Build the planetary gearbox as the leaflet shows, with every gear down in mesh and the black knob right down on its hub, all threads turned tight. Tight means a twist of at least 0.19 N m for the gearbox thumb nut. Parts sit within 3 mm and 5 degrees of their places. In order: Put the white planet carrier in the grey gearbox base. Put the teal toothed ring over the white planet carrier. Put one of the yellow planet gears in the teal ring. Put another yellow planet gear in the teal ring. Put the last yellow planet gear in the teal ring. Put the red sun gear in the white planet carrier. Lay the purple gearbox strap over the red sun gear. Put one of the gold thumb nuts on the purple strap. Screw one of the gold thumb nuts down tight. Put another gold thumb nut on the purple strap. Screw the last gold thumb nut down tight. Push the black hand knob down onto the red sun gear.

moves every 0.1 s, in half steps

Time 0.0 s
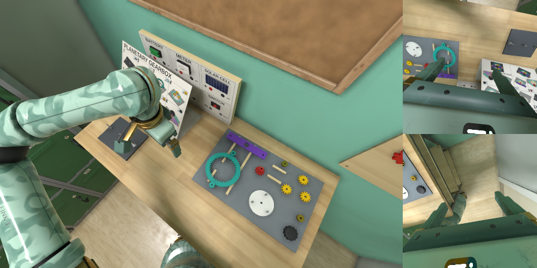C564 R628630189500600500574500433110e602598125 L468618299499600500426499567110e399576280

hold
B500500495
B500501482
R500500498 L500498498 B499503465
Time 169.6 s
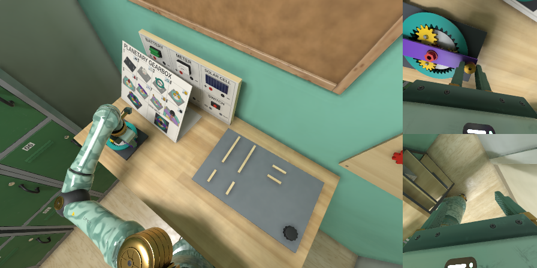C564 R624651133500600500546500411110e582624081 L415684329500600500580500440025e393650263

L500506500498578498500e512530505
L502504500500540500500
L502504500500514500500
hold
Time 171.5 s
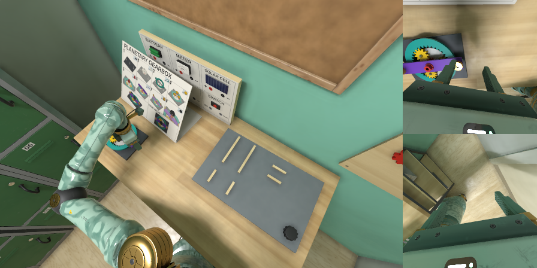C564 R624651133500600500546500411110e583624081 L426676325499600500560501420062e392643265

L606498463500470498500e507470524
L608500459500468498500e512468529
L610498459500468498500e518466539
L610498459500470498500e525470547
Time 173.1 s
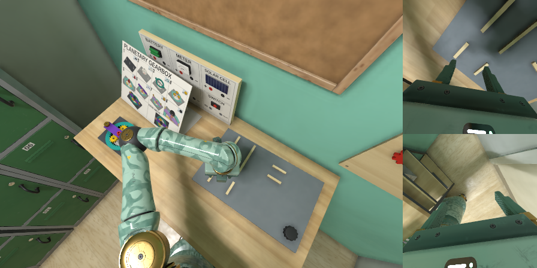C564 R624651133500600500546500411110e583624081 L513676286499600500600501496062e445629307

L592504432500470498500
L590504430502470498500
L588504427500470498500
L588504427500470498500
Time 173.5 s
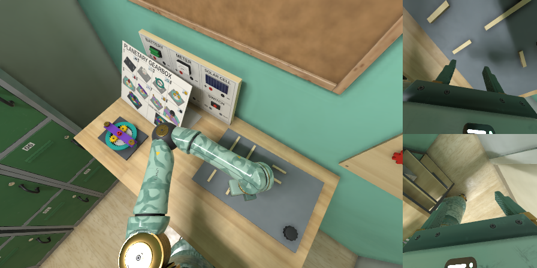C564 R624651133500600500546500411110e583624081 L532677272499600500598501518062e470628309

L588504429500470498500
L590504428500470498500
L590504428500470498500
L588504427500470498500
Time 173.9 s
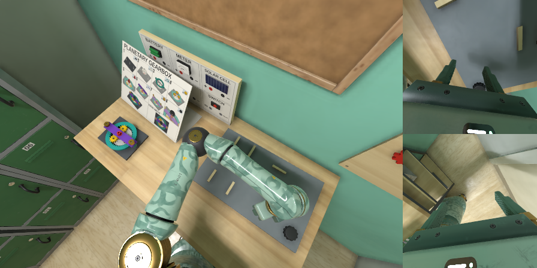C564 R624651133500600500546500411110e583624081 L550679257499600500592501539062e494626302

L588502429500472498500
L588506429500472498500
L580518435500472498500
L565530446500476498500
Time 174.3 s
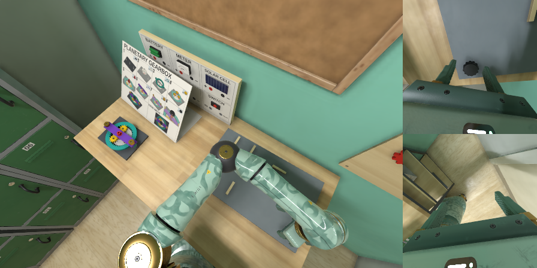C564 R624651133500600500546500411110e583624081 L566680243499600500584501555062e514625289

L538536472
L515532491
L502520502
hold
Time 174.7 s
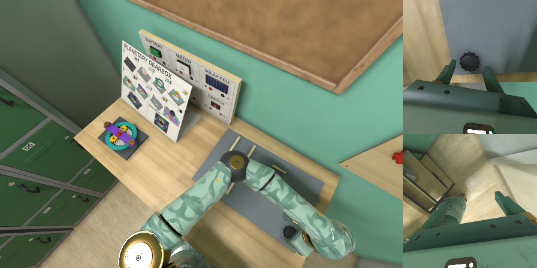C564 R624651133500600500546500411110e583624081 L573687238499600500579501561062e518629284

L498500500502498498500
hold
L500498500500500500500
hold
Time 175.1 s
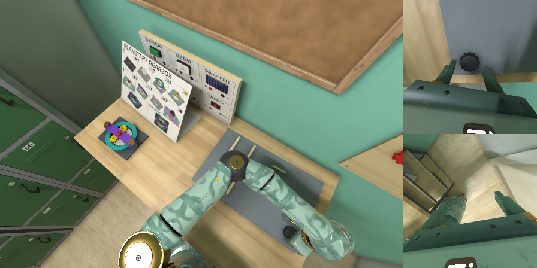C564 R624651133500600500546500411110e583624081 L573687238500600500578500562062e518629285

hold
L498500500
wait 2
L496500500
hold
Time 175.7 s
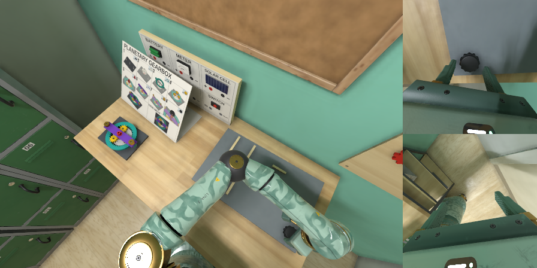C564 R624651133500600500546500411110e583624081 L573688238500600500579500562062e518629285

hold
hold
L496502500
L494506500500498500500
L494520502
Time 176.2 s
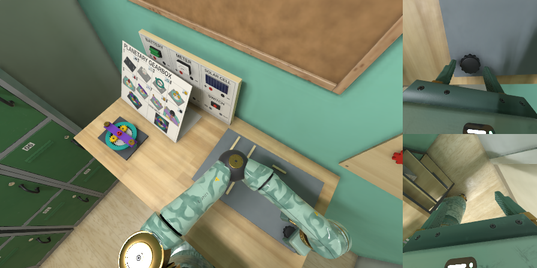C564 R624651133500600500546500411110e583624081 L573688238500600500578500562062e518629285

L498530500
L498522500
L500508500
hold
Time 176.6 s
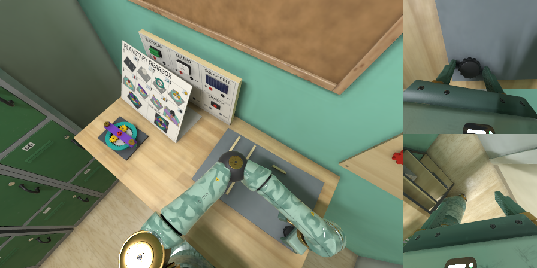C564 R624652133500600500546500411110e583624081 L572693238500600500578500563062e517632285

L498498498500500500468
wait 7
L500498500
hold
hold
hold
L500490500
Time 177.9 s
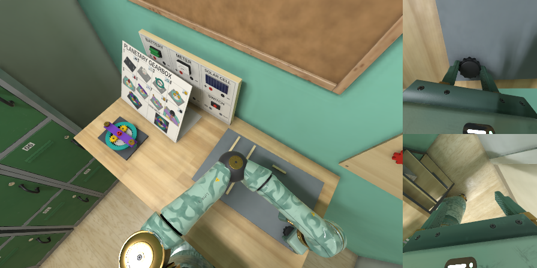C564 R624651133500600500546500411110e583624081 L572692238500600500578500563047e518632285

L500476500
L500456498
L494442502
L473436520
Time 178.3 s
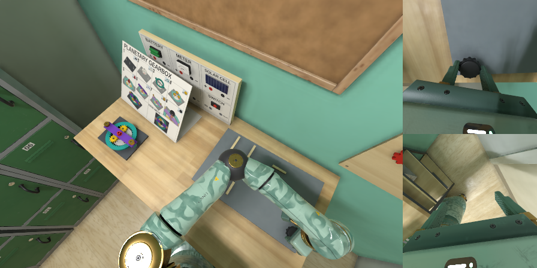C564 R624652133500600500546500411110e583624081 L572684238500600500578500562047e517627286

L450442541500498500500
L427464559500496500500
L414486569
L408498574500496502500
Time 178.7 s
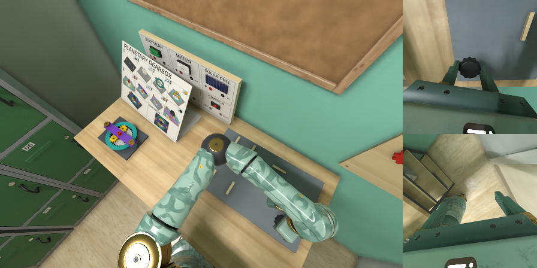C564 R624652133500600500546500411110e583624081 L559677249501600500577499564047e503621297

L410500574
L408500574500496502500
L408500572
L406500574500496502500
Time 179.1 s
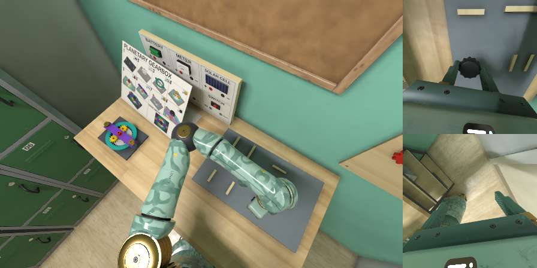C564 R624651133500600500546500411110e583624081 L540677264501600500575499566047e481623306

L406500574
L408500574500496502500
L408500574
L406500572500496502500
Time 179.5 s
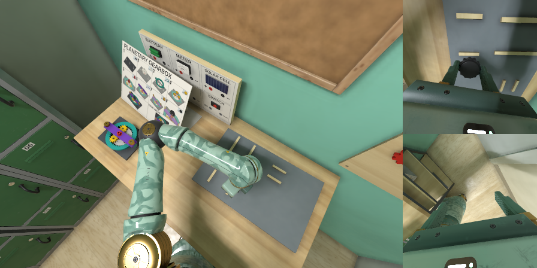C564 R624651133500600500546500411110e583624081 L521677280501600500574500568047e455625309

L404500572
L404500570500496502500
L402500568502496502500
L400500564502496502500
